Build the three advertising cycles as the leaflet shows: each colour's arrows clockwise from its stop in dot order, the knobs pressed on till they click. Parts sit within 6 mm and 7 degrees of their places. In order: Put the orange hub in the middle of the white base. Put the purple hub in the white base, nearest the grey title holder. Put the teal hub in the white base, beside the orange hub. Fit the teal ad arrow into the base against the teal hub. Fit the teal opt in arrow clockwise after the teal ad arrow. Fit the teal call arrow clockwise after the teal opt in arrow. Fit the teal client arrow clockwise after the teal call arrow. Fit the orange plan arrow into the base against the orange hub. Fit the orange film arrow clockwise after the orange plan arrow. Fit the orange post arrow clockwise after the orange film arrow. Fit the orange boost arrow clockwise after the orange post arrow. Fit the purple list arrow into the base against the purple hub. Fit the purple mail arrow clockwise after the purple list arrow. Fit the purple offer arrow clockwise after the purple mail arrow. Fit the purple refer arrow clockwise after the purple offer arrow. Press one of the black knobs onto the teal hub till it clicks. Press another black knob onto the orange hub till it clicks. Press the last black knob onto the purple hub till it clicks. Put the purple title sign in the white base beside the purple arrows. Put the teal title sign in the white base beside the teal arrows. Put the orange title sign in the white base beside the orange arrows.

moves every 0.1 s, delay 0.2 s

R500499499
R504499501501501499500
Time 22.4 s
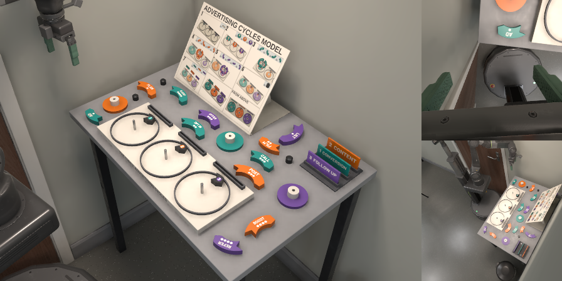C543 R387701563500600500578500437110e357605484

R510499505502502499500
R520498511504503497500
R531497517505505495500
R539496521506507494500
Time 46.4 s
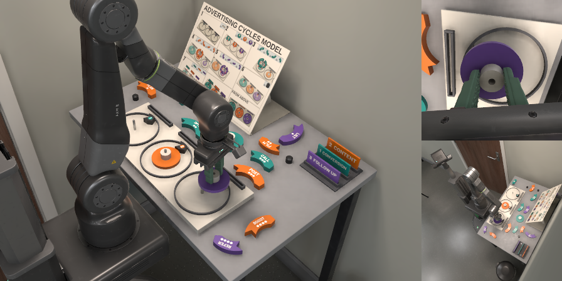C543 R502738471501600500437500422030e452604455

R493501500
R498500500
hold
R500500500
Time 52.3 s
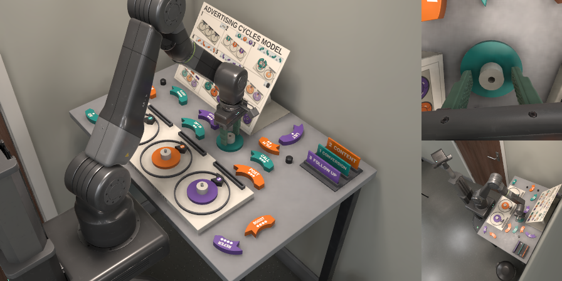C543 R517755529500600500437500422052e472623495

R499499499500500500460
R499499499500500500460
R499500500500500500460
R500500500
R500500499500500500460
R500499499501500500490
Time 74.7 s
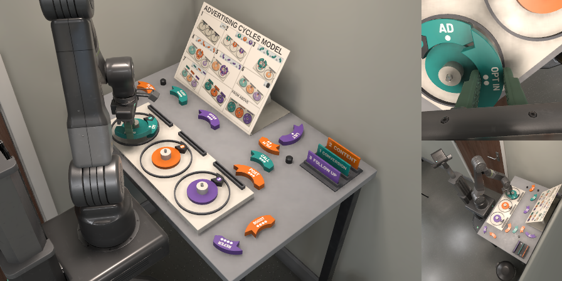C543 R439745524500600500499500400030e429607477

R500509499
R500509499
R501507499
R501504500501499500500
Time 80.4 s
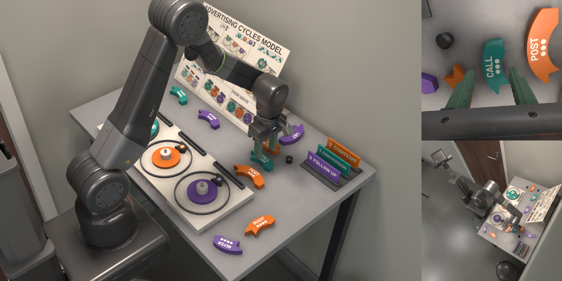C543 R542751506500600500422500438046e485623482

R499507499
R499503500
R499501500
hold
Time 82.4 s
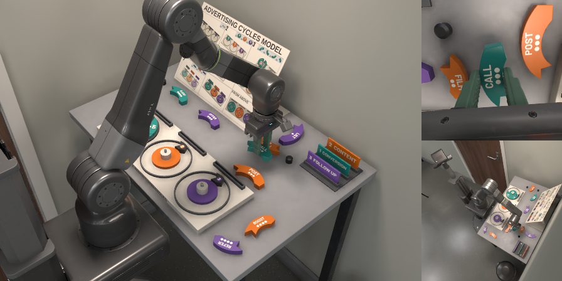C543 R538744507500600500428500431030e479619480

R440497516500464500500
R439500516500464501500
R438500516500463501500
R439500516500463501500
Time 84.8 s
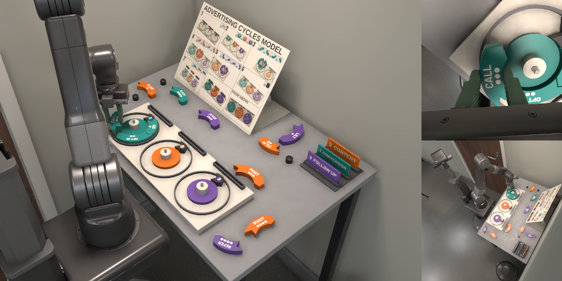C543 R424745539500600500600500501030e422611484

hold
R502500499
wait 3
R501501499500501500500
R500503500
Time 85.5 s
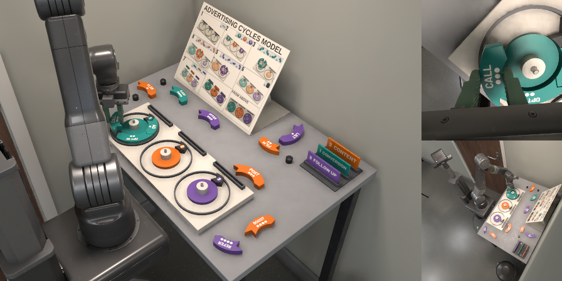C543 R425745539500600500600500501030e422611484

R500506500
R500507499
R501508498
R500507499
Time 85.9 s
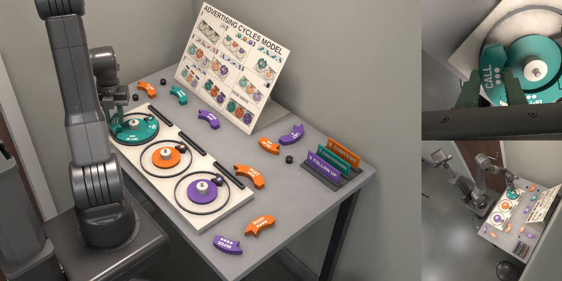C543 R424747539500600500600500500030e422612486

R501504499
R502503498500499500500
R502504497500498500500
R500506498500497500500
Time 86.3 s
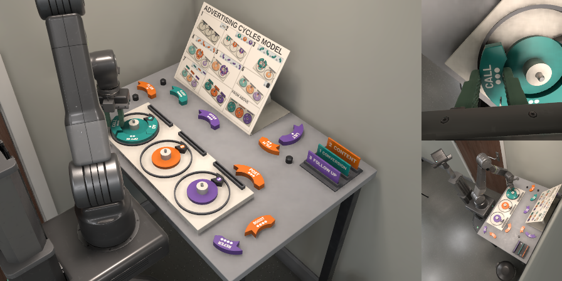C543 R425749539500600500600500500030e421613488

hold
hold
hold
R501500499500500500512
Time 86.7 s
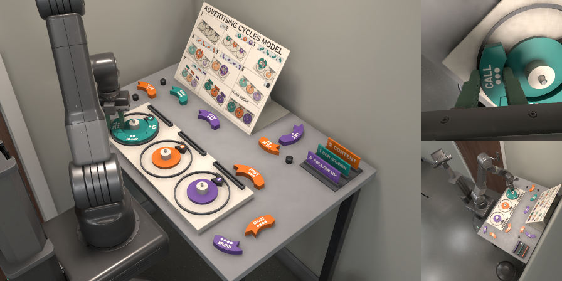C543 R425751538500600500600500503030e421614490

hold
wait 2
R500498499
R500490499
R501481499500500500504
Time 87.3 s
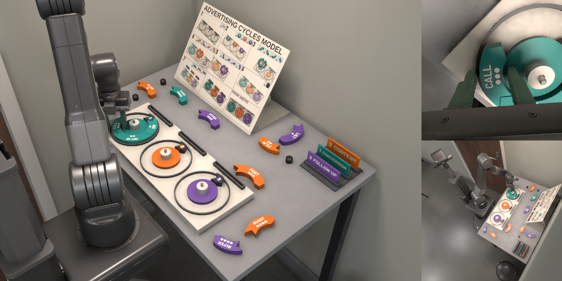C543 R425751538500600500600500503042e421614490

R501476499
R501478500
R506486506500498500500
R514495514500496500500
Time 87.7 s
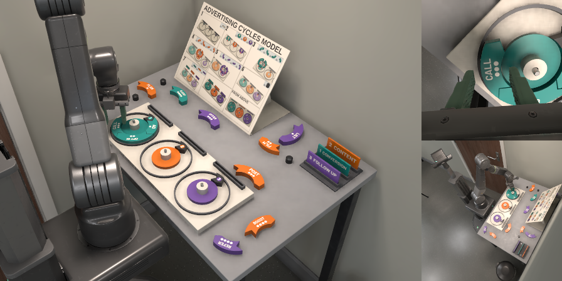C543 R425745538500600500600500503046e422611484

R526500525500494500500
R536500535500491500500
R541500540500489500500
R542500541500489500500
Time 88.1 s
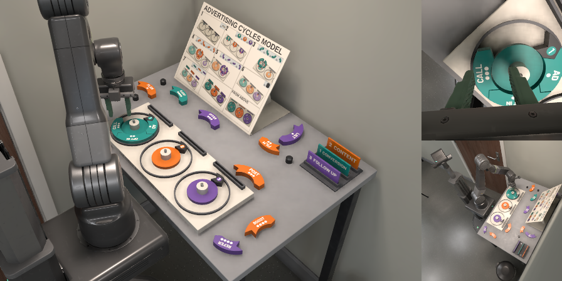C543 R430741544500600500600500509046e425611486

R543499541501489500500
R543499542501489500500
R543499541500489500500
R542501541500489499500
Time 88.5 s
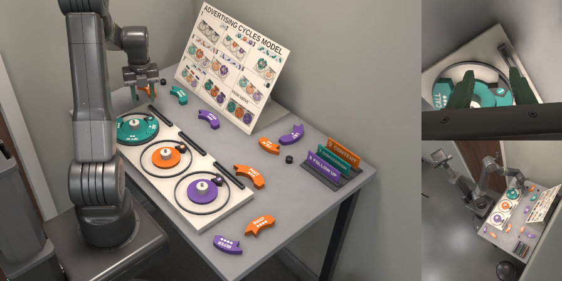C543 R448741562500600500597500525046e433617498

R541504540501489499500
R538508538501490500500
R530510529501493500500
R519510518501495499500
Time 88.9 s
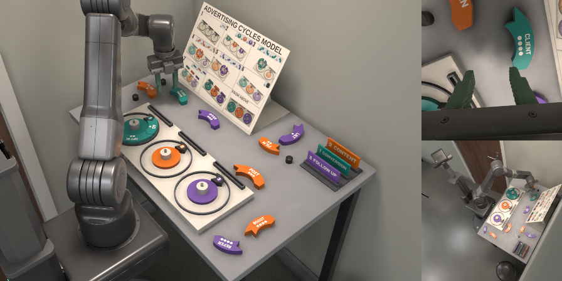C543 R466742580500600499592500540046e442626511

R508505508
hold
hold
hold
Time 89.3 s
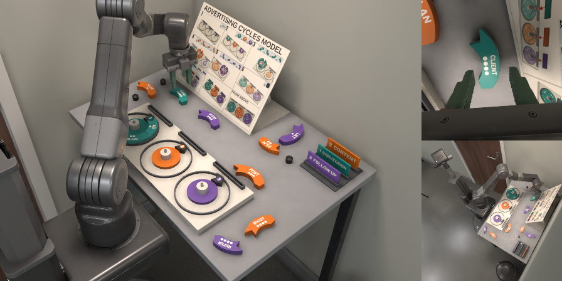C543 R475746589500600500588500548046e446634519

R500499499
hold
R500499498
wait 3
R499505498
R499511498
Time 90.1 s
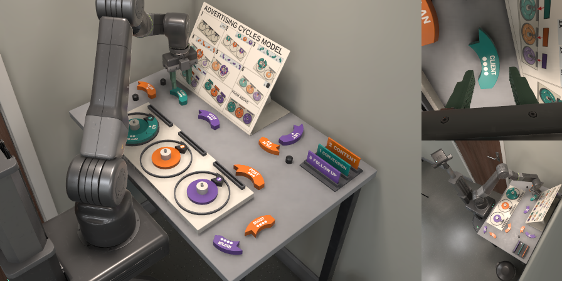C543 R475746589500600500588500547046e446634519

R499517498
R499519498
R499517498
R500512498500501500500
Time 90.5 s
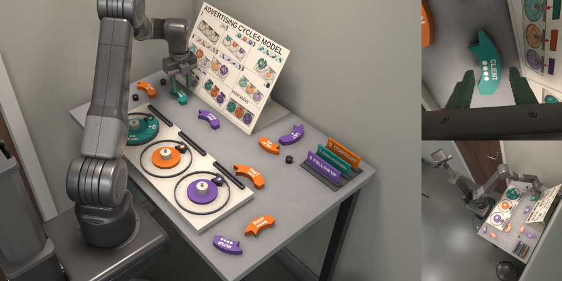C543 R475752589500600500588500547046e447636520

R500506499
R500503499
hold
hold
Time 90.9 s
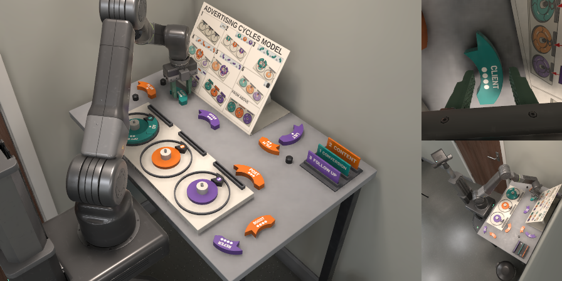C543 R475757589500600500588500547046e447638523

R500499498500500500460
R500499498500500500460
R500499499500500500460
R500499499500500500462
hold
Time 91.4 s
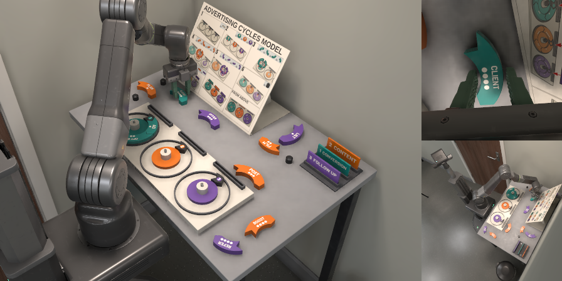C543 R475757589500600500588500547030e447639523

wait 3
R500489499
R499479498500499500500
R493470493501494500500
R486468486500487500500
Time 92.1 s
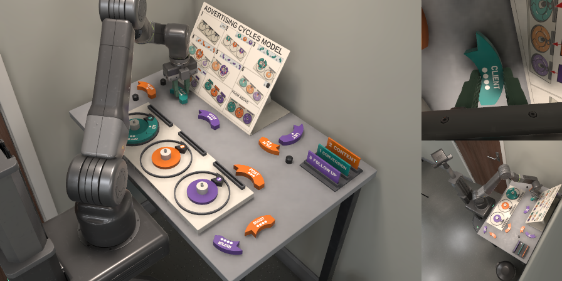C543 R475754589500600500588500547030e447638522

R474478475500476500500
R465492465500467500500
R459499460500463500500
R458499459499461500500
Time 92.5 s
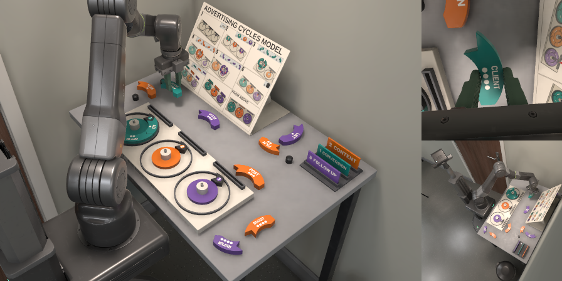C543 R467744581500600500573500568030e443629514

R458499459499461500500
R460499460500463500500
R465499465500468500500
R472499472500473500500
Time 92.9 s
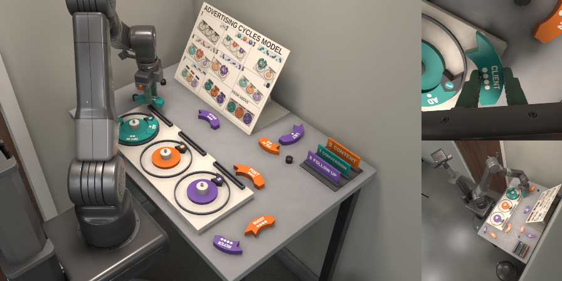C543 R449744564501600500525500597030e434620503

R481500481499481501500
R489501488499489501500
R495501494
R499500498500499500500
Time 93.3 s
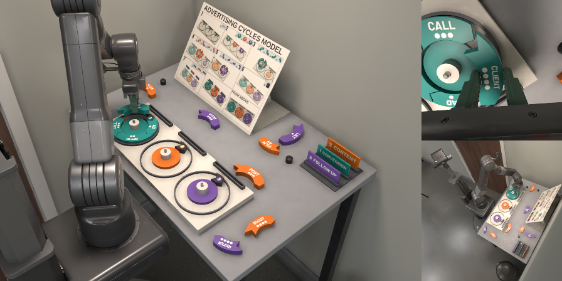C543 R438744554501600500490500599030e428615495

hold
hold
R500501499
R500503499501501500500
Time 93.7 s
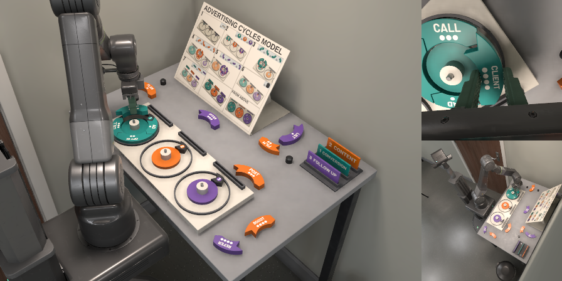C543 R438745553500600500487500599030e428615494

R501506499
R501508500
R500508500
R500506500
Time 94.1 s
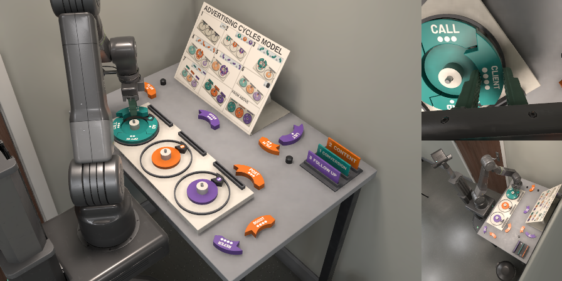C543 R438747553501600501488500599030e428616495

R500504499
R501503498
R501504498
R500505499
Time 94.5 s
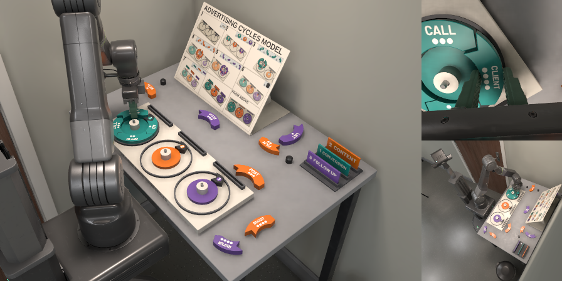C543 R438750553500600501488500599030e427617498

R500504499
R500501499
hold
hold
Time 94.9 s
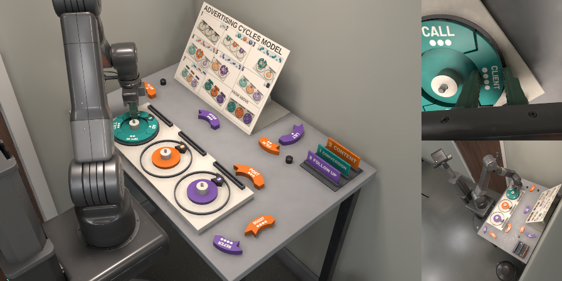C543 R438751553500600501488500599030e427618499

R500499499500500500512
hold
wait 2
R501498499
R501490499
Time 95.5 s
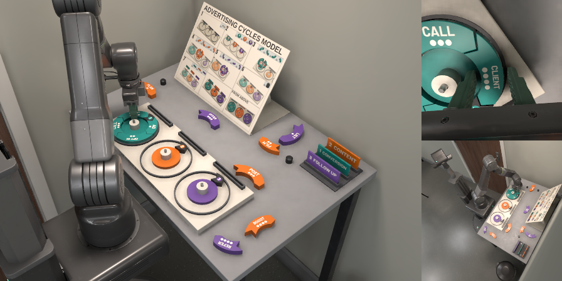C543 R438751553500600501488500599042e427618499

R501482501500501500500
R501481508500506500500
R503486518500512500504
R506492533500522500500
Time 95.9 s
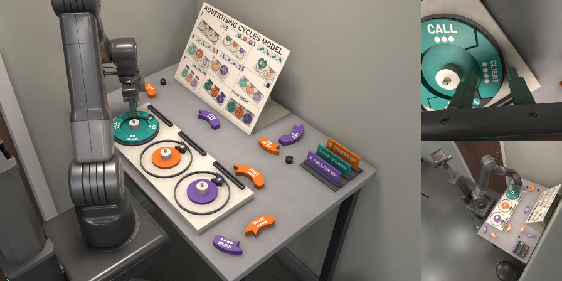C543 R438746554501600501490500599042e428616496

R509497546500531500500
R510500554500536501500
R510500556500538501500
R510499555500538500500
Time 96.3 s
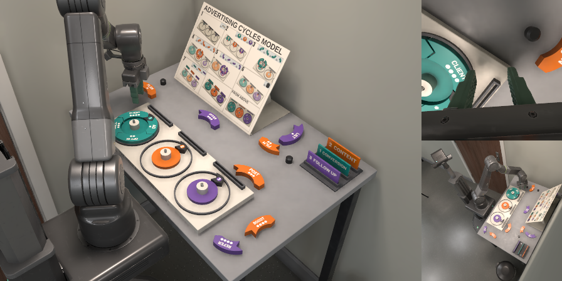C543 R440744570501600500526500597044e429620502

R509500552501535500500
R507504539501526500500
R505507525501517500500
R502505511500509500500
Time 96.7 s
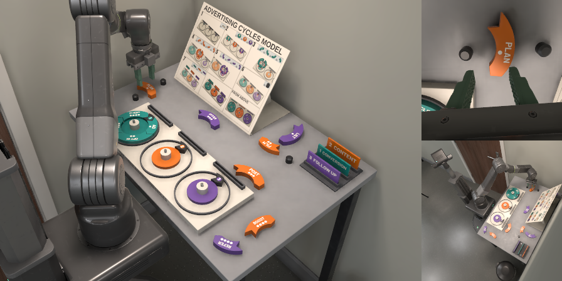C543 R444744593500600500571500570046e431631517

hold
R500499499501500500500
hold
hold
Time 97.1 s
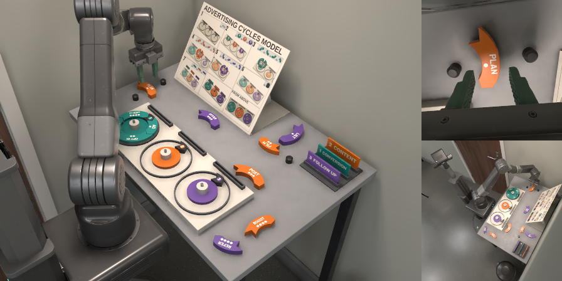C543 R445746598500600499579500562046e431636522

R499505499
R498512499500499500500
R499518499
R499519498
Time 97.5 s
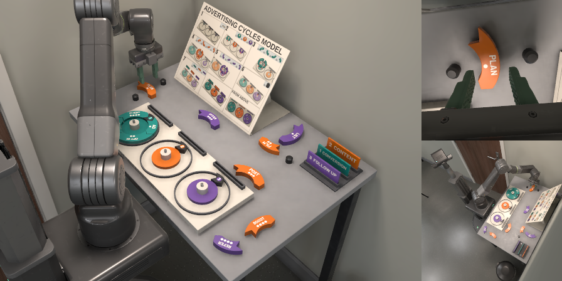C543 R445748598500600500578500562046e431636522

R500516498
R500511498
R500506499
R500503499
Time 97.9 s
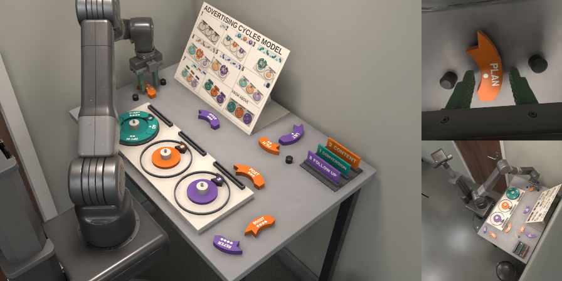C543 R445755598500600500578500563046e431640525

R500501499
hold
R500499499500500500460
R499499499500500500460
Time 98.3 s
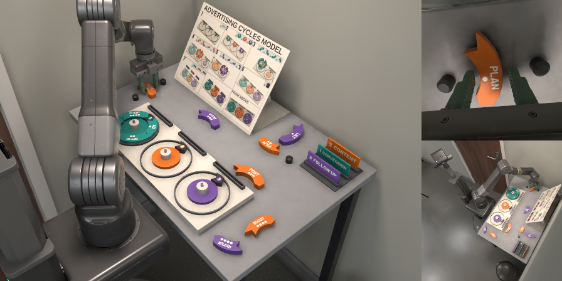C543 R445757598500600500578500563046e431641526

R499499499500500500460
hold
R500499499500500500470
hold
hold
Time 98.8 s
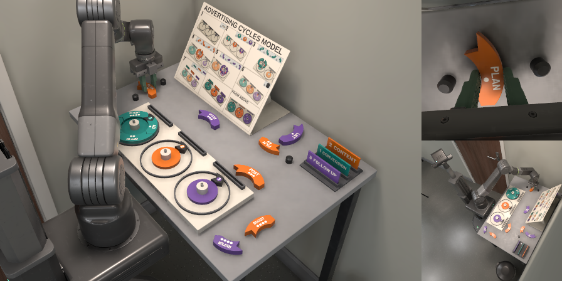C543 R445757598500600500578500563030e431641526

hold
hold
R500499498
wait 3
R500489499
R501478498
R503465491501502500500
R507459480500505500500
R512465465500510500500
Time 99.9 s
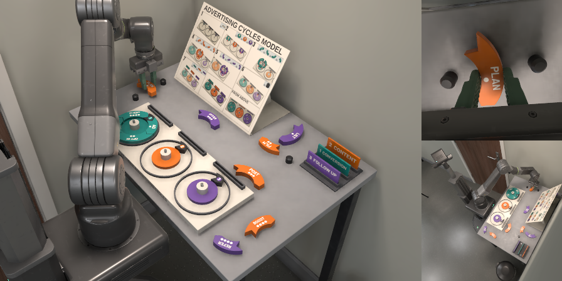C543 R445753598500600500578500563030e431639524

R517479452500514500500
R520491444500516500500
R521496442499517500500
R521499442499517500500
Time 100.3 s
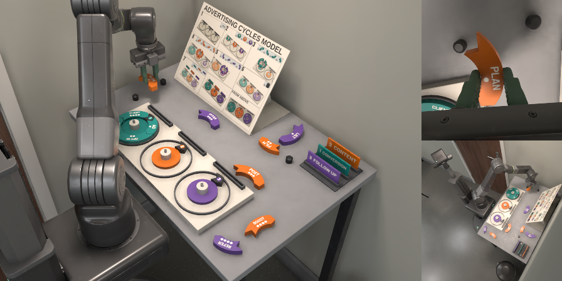C543 R450740584500600501586500551030e434626511

R521499443499517500500
R521499443499517500500
R521499442500517500500
R521499442500516500500
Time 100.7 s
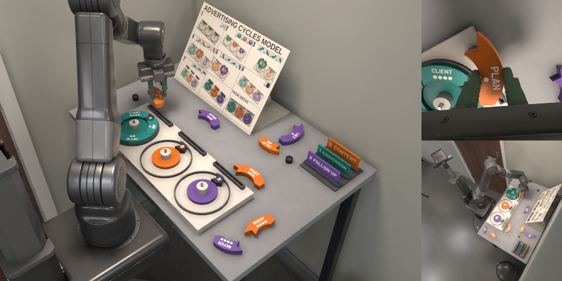C543 R459739560500600500596500528030e438616496

R521499442499516500500
R521499443499517500500
R521500443500517499500
R521500443500517499500
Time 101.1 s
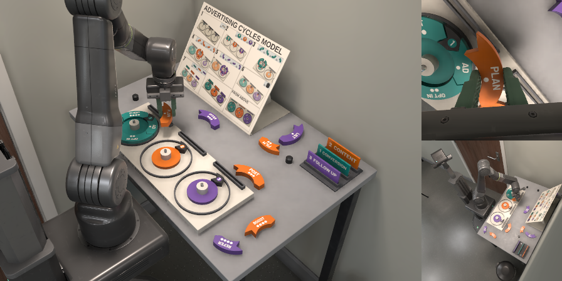C543 R468739536499600500600501504030e441610482

R520501445499516500500
R518506453499514500500
R515513462499511500500
R510514474499507499500
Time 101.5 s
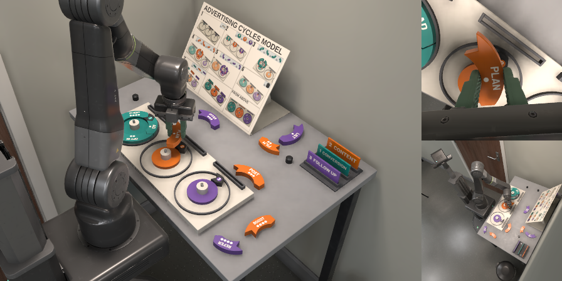C543 R477739512499600501598501479030e444606469

R506511485500504499500
R503505493500502500500
hold
R500500500
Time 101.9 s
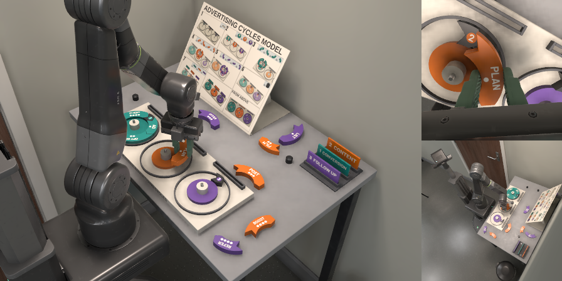C543 R481744500500600500595500467030e447606468

hold
hold
hold
hold
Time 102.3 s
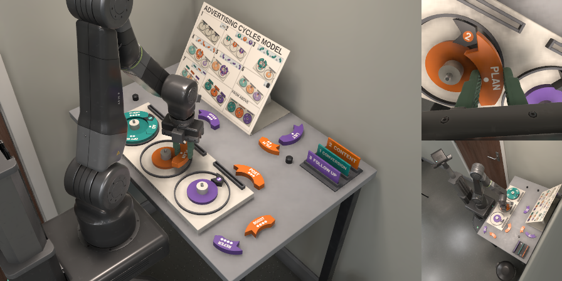C543 R482745500499600500594501467030e447606469

R500500500
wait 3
R499502499500502500500
R498504499500503500500
R499506499
R500508499
R500508499
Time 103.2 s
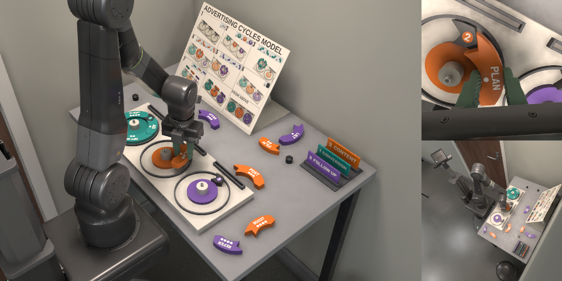C543 R481746500499600500594501465030e448606470

R500507499
R500505500
R499503501500498499500
R500504502500496500500
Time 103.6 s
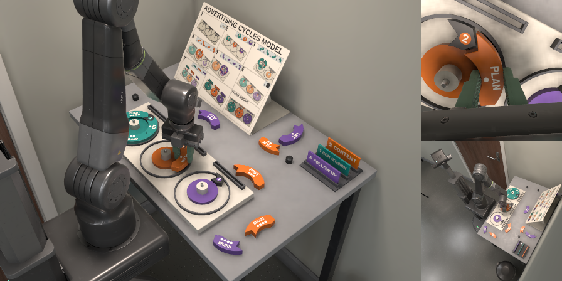C543 R481749499499600500593501464030e450608474

R500505502500495500500
R501504502500496500500
hold
hold
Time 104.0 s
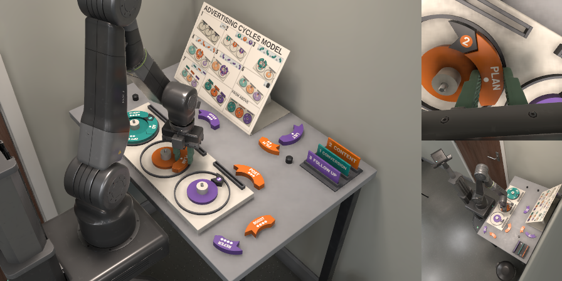C543 R481751500499600500595500469030e451609476

R500500499500500500512
hold
hold
hold
hold
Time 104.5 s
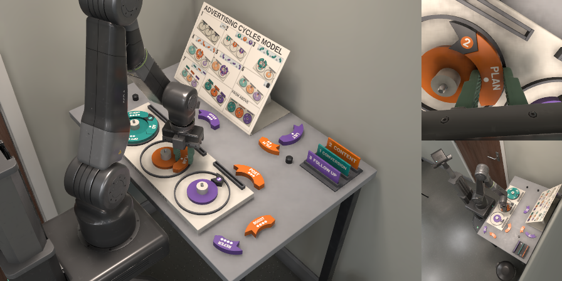C543 R482751500500600500596500470036e451609477

hold
R500498500
R500490500
R500482500
R499481499
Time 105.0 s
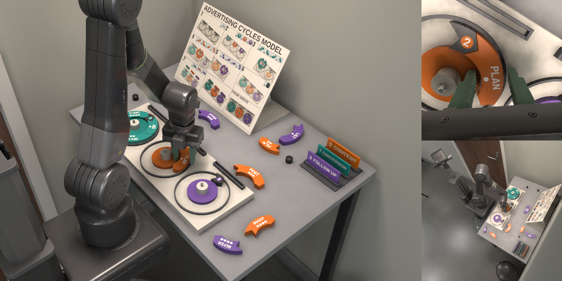C543 R482751500499600500596500470042e451609476

R500486499500501500504
R507493502500506500500
R515498505500514500500
R528500509500525500500
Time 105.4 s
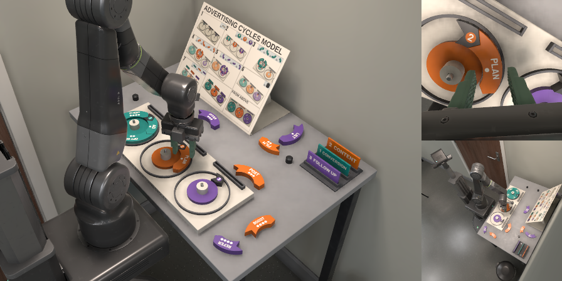C543 R482744500500600500595500469042e447606469

R538500512500535500500
R545500514500541500500
R546500515500542500500
R546500515500542499500
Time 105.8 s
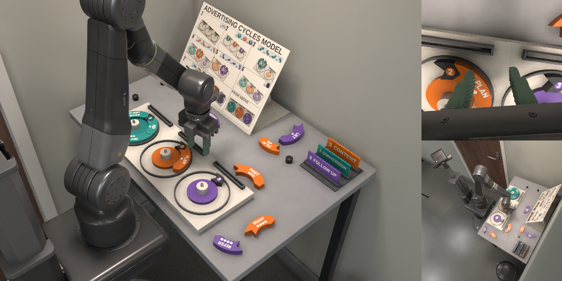C543 R495744505499600500575501433046e453608473

R546500515500542499500
R546499515500543499500
R546499515500543500500
R545499515500542500500
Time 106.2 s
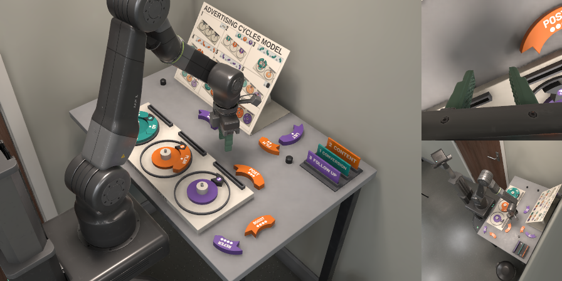C543 R515744512500600500521500402046e464613479

R545500514500542499500
R544500514500542499500
R541500513500539499500
R532503510500530500500
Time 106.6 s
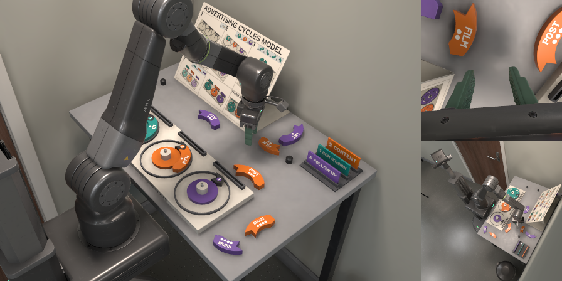C543 R535744518500600500459500409046e476620485

R520506507501519500500
R509505503501509499500
R502502500500503499500
hold
